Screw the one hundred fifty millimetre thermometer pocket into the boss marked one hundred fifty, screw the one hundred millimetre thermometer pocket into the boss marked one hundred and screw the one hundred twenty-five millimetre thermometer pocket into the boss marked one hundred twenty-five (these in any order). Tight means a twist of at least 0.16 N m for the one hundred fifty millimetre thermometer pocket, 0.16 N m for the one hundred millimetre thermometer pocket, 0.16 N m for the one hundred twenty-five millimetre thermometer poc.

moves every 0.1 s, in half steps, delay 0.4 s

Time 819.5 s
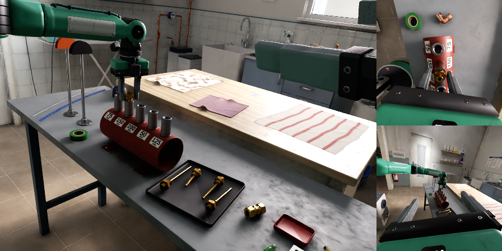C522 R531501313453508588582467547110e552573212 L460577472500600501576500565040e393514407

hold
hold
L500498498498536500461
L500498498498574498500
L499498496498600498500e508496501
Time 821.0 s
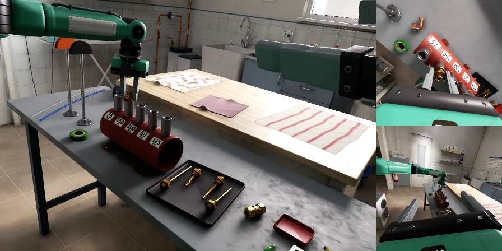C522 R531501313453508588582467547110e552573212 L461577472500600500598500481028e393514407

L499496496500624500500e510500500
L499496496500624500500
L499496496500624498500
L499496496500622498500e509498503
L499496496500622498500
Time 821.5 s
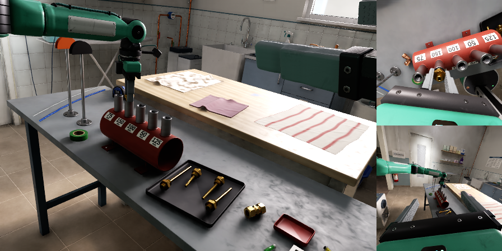C522 R531501313452508588582467547110e552573212 L461577472500600500526500404027e393514407

L497496494500610500500
L497496494500586500513
L497496494500522500500
L499494496500452500500e510496502
L502496498500406500500
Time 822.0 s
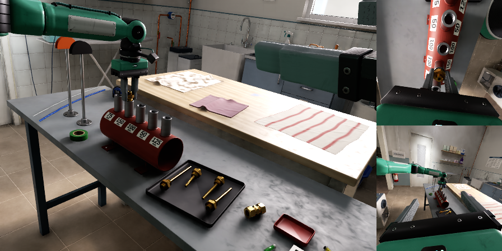C522 R531501313453508588582467547110e552573212 L461577472500600500425500434027e393513407

L502496498500386500500
L499498496500378502500
L499496496500376502500e510500500
L499498496500376500500
L499496496500378500500
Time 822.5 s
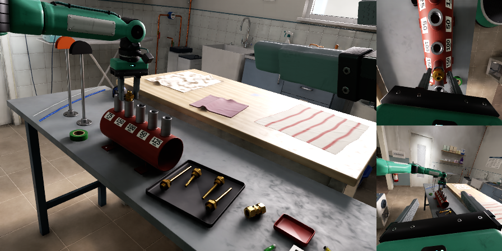C522 R531501313453508588582467547110e552573212 L460577472500600500425500434040e393513407

L499498496500376500500
L500498498500378502500e510500500
L500498498500378502500
L500494498500376500500
L499496496500376500500
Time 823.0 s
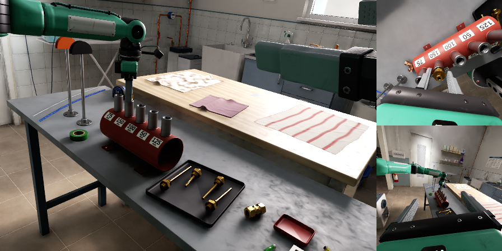C522 R531501313453508588582467547110e552573212 L460577472500600499526499403040e393514407

L499496496500378502500e506496499
L499498496500378502500
L500496498502376502500
L499498496502378500500
L499496496502380500500
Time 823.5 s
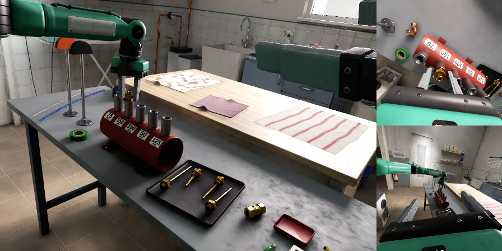C522 R531501313453508588582467547110e552573212 L460577472500600499598500481040e394514407

L497496496500390500500e509498503
L499496496500406500500
L502496498500444500500
hold
hold
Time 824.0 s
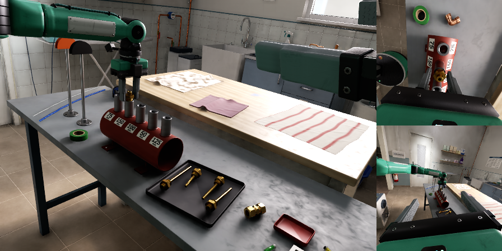C522 R531501313453508588582467547110e552573212 L460577472500600500561500579040e393514407

hold
L497498496502534500460
L497498496502572500500
L497498496500600500500
L497498496500616500500e508500501
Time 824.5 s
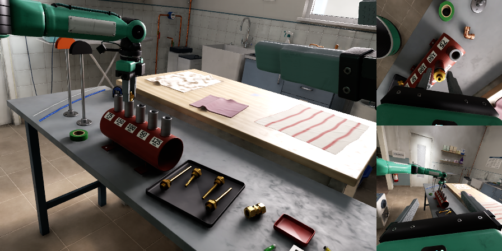C522 R531501313453508588582467547110e552573212 L461577472500600499521501598040e394514407

L497498496500622500500
L497498494500624500500
L497498494500624500500e507498503
L497498494500624500500
L497498494500624502500
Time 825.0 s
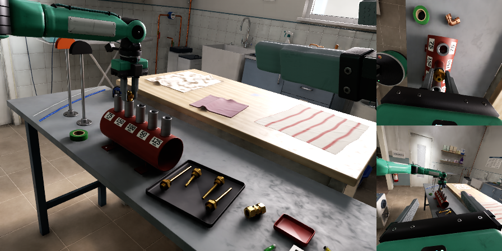C522 R531501313453508588582467547110e552573212 L461577472500600500576500565029e393514407

L497498496500624502500
L498496498500622502500e512494502
L497496496500622502500
L497496496500624502500
L497496496500624500500
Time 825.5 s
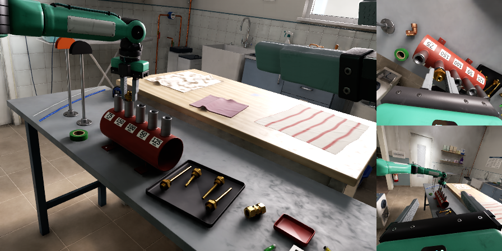C522 R531501313453508588582467547110e552573212 L461577472501600500591500460027e393514407

L497496496500622500500
L497496496500622500500e508494501
L497496496500624500500
L497496496500622500500
L497496496500610500500
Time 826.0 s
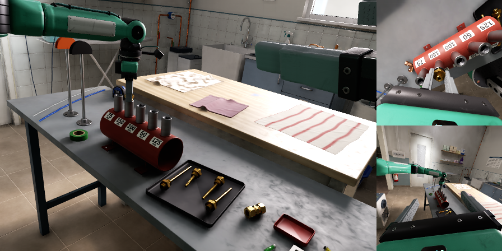C522 R531501313452508588582467547110e552573212 L461577472500600500504500400027e393514407

L497496496500588500513
L497496494500520500500
L497496496500452500500e508498501
L499496496500406500500
L502496498500386500500
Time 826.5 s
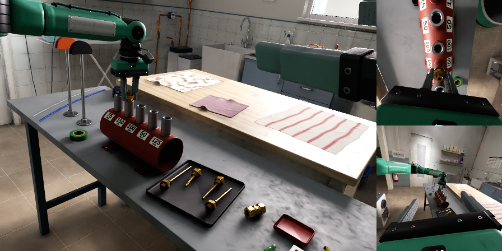C522 R531501313453508588582467547110e552573212 L461577472500600500413500450027e393513407

L501498496500378502500e510500500
L502498498500376502500
L500496498502376500500
L499496496502376500500
L497496496500376500500e508502501
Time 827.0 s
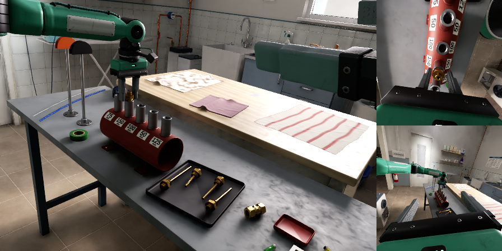C522 R531501313453508588582467547110e552573212 L460577472500600500441500420040e393513407

L499496496500378500500
L499496496500378500500
L499498496500376500500e506498501
L500498498502376500500
L500496498502376500500
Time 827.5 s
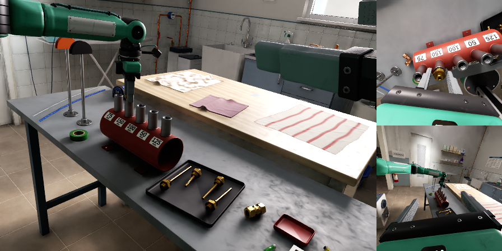C522 R531501313453508588582467547110e552573212 L460577472500600500547500412040e393514407

L499496496500378500500
L499498496500378500500
L499496496500376500500e508500501
L499496496500380500500
L500496498502390500500
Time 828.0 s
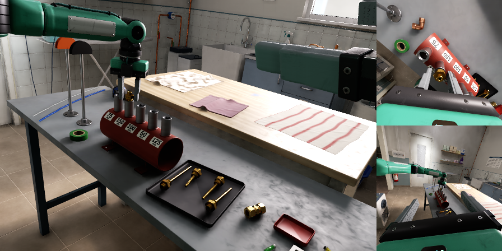C522 R531501313453508588582467547110e552573212 L460577472500600500600500504040e393514407

L499498496502406500500
L499496496500444500500
hold
hold
L500498498
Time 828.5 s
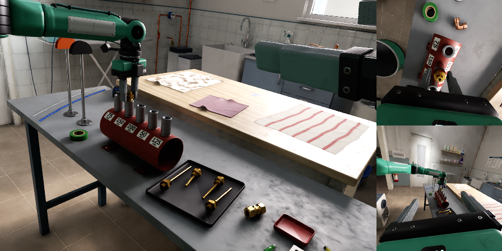C522 R531501313452508588582467547110e552573212 L460577472500600500544500590040e393514407

hold
L500498498502506500461
L499498496502534500500
L500496498500568500500e510494502
L502496498500598500500
L502496498500614500500
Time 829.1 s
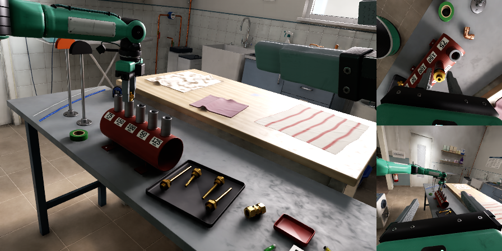C522 R531501313453508588582467547110e552573212 L460577472500600500521500598040e393515407

L499498496500622500500
L497496496500622500500e509498503
L497496496500622500500
L497496496500624500500
L497496496500624502500e510498502
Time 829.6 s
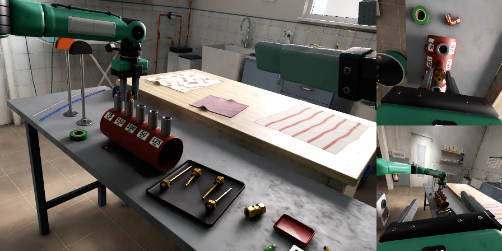C522 R531501313453508588582467547110e552573212 L461577472500600500576500565030e393514407

L497496496500622502500
L497496496498622500500
L497496496498624502500
L497496496500624502500e508494501
L497496496500622500500
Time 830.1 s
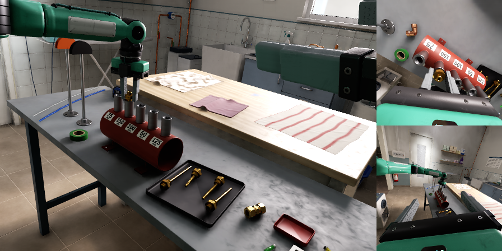C522 R531501313453508588582467547110e552573212 L461577472500600501591500460030e393514407

L497496496500622500500
L495496497500622500500
L496496499500624500500
L496496499500622500500e508498501
L498496498500610500500
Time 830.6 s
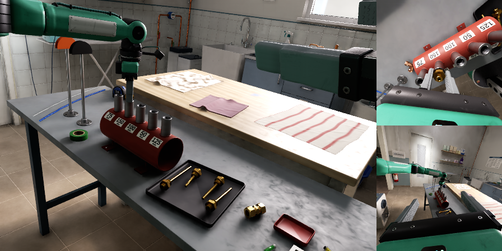C522 R531501313452508588582467547110e552573212 L461577472500600500504500400030e394513407

L498496498500586500510
L498494498500520500509
L500496498500452500500
L499496496500406500500e509498503
L499496496500386502500
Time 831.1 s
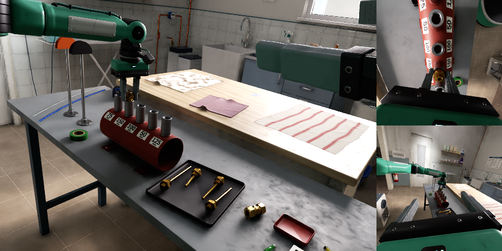C522 R531501313453508588582467547110e551573212 L461577472500600500413500450030e393513407

L499496496502378502500
L501498496502376500500
L499498496500376500500e508496501
L500496498500376500500
L500496498502378500500
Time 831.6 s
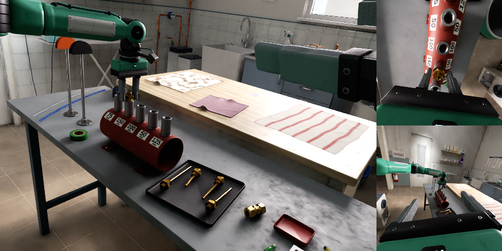C522 R531501313453508588582467547110e552573212 L460577472500600500440500420039e393513407

L499498496502376500500
L499496496500378500500
L499496496500378500500e510500500
L499498496500376500500
L500496498502376500500
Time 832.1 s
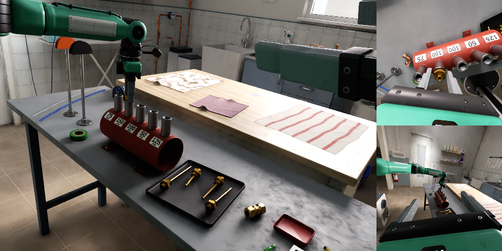C522 R531501313453508588582467547110e552573212 L461577472500600501547501412039e394513407

L499498496502376500500
L499496496502378500500e506502501
L498496498500376500500
L500496498502378500500
L499498496502390500500e506502501
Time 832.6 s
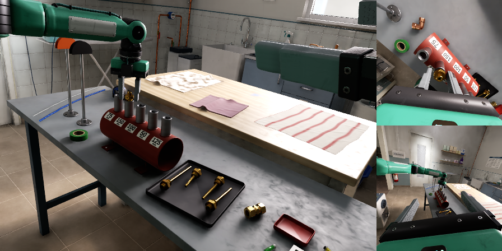C522 R531501313453508588582467547110e552573212 L460577472499600500600501503039e394514407

L499498496502408500500
L500496498500444500500
hold
hold
hold
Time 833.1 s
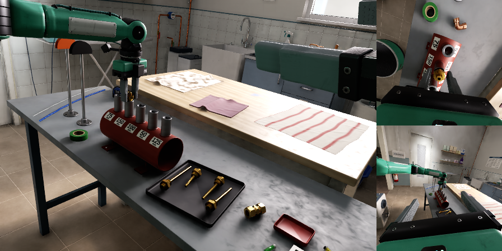C522 R531501313453508588582467547110e552573212 L461577472499600500544500590039e394515407

hold
hold
L497498496
hold
L497496496
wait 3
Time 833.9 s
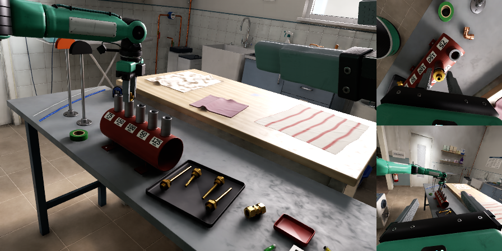C522 R531501313453508588582467547110e552573212 L460577472499600500521500598039e394515407

L499498496500534498461
L499498496500572498500
L499498496500600498500e506498501
L499498494500614500500
L499498494500622500500
L499498494500622500500e506496501
